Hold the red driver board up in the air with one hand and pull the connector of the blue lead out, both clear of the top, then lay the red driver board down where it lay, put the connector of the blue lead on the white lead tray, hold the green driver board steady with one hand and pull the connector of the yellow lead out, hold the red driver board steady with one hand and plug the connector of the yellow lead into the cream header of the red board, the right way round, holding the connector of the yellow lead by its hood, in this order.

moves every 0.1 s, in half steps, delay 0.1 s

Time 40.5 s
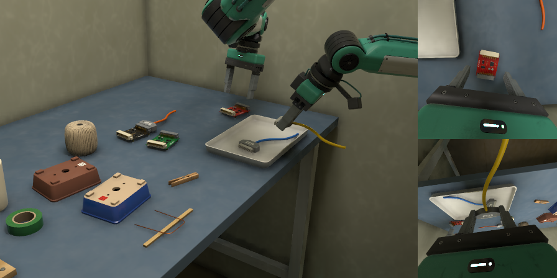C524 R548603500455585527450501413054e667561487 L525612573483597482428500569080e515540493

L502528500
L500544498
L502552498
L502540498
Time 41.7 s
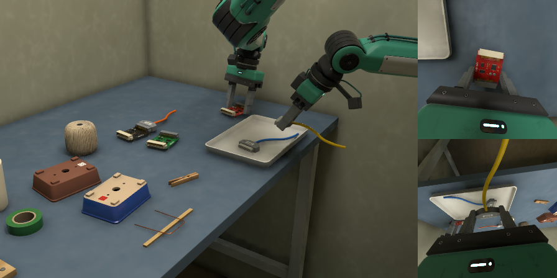C524 R548603500455585527450501413054e667561487 L525624573483597482428500569059e520542495

L502498498500500500490
L502498498500500500490
L502498498500500500490
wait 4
L502484498
L502468498
L504444498
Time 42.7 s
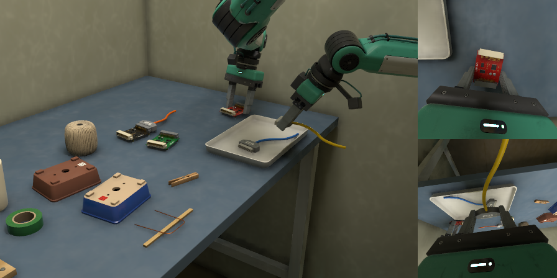C524 R548603500455585527450501413054e667561487 L525623573483597482428500569059e520542495

L505430491500494500500
L507430475500480500500
R502498500 L513446456498462500500
R504498503500502500500 L521466437498440500500
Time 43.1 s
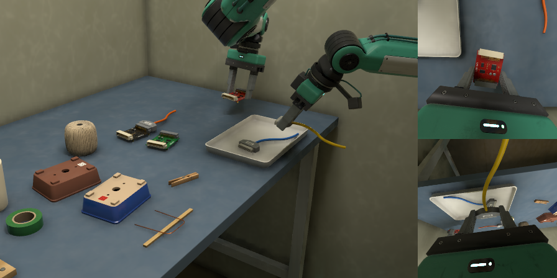C524 R548603500455585527450501413054e667561487 L526610571484597482423500564059e514541491

R508498515500506500500 L527482420498424500500
R515496539500518502500 L530490412498416500500
R521494560500528502500 L531494410500414500500
R522496564500530502500 L531494410500412498500
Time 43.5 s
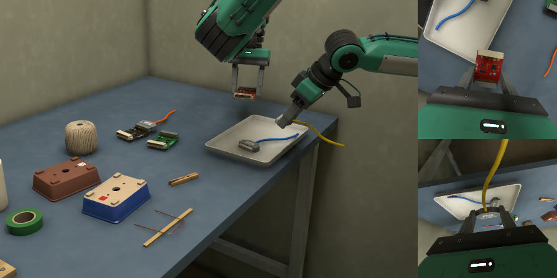C524 R550603504456585530445500417054e667561487 L531605556495597476402500517059e511547478

R519496556500528502500 L529494410498412498500e505536407
R512496535500518502500 L530494414498416498500e493520412
R506496513 L527494424498424500500e496516414
L519494443500442500500
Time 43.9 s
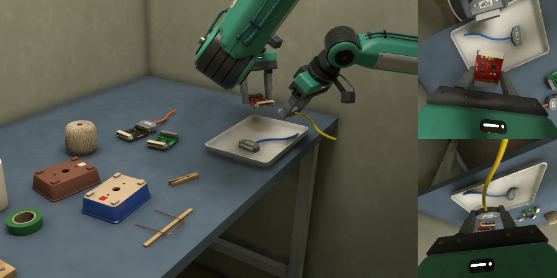C524 R554603516461584537430499429054e668562487 L537604535513597479415500448059e511556453

L516498462500462500500
L508498481498482500500
hold
L502498500500500500500
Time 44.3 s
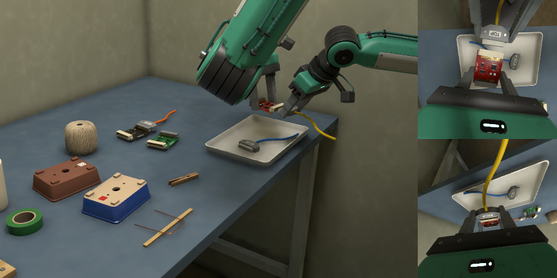C524 R554602516461584537430499429054e668562487 L540604528518597482430500429059e513557447

hold
hold
hold
R498500502502504498500
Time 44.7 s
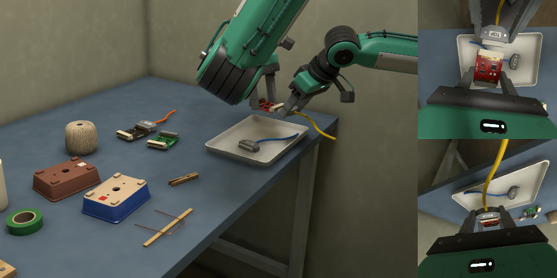C524 R553602516461584537430499429054e668562487 L540604528518597482430500429059e513558446

R495500507504506498500
R493500507
R497500504
R498498502
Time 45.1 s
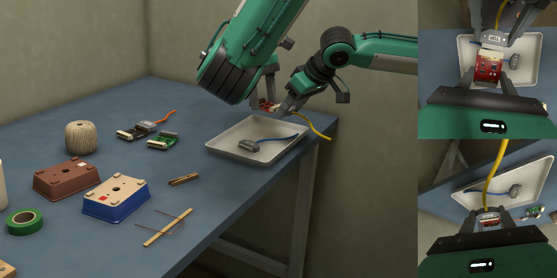C524 R552603518463584539428501431054e665561486 L540604528518597482429500429059e513558446

R500496502
R500496502
R498498502
R496498502
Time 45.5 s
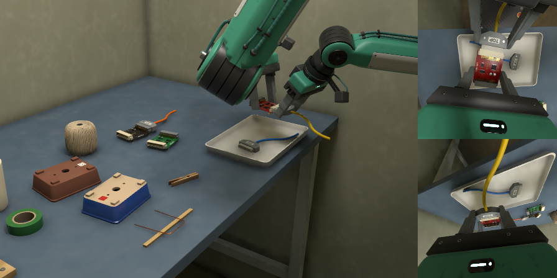C524 R552603518463584539428501431054e665561487 L540604528518597483430500429059e513558446

R495498505
R493498509
R493498509
R495498507
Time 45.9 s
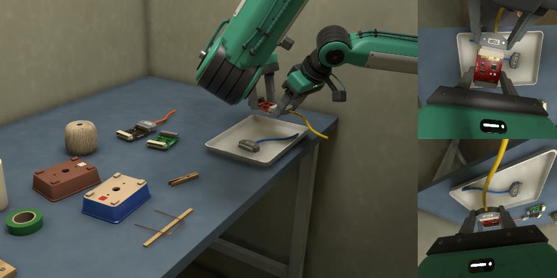C524 R550603519464585539428501431054e663560487 L539604529517597483430500429059e512557447

hold
hold
Re496492519
Re498484534
Re499480542
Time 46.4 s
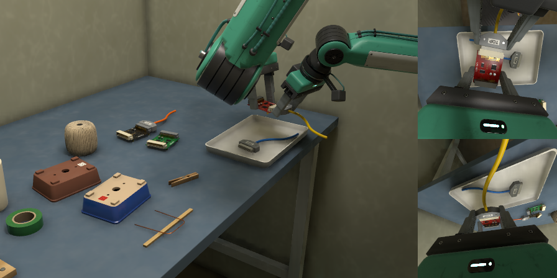C524 R550603519464585539428501431054e664559490 L539604529516597484430500429059e512557447

R499498506502498502500e499480538 L511500491
R497498508502492504500e505488524 L518500484493500493500e498498502
R495494511504490503500e505496507 L524498479491502491500e494496503
R493494511504508503500 L524498479e496498502
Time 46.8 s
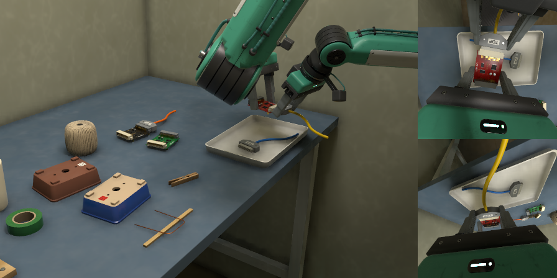C524 R550603520463585538430501429054e665557495 L539604529517597483430500429059e512557447

R489496511504520503500
R488498516504502503500
R490498517504486503500 L518502484493500495500
R492498517502500504500
